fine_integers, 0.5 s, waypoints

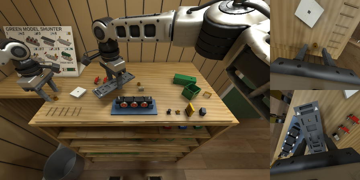R 461 89 97, 0 0 -100, 71 70 0, 58. L 438 388 47, 0 0 -100, -100 -1 0, 50. Base. Head 0 45. Camera 121 0 391, 71 0 -71, 0 -100 0
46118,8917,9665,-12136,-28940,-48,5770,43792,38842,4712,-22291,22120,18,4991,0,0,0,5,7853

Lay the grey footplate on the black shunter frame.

44156,6475,13602,3642,-31165,97,4899,43797,38821,4708,-22249,22173,42,4991,-2,2,2,7,7853
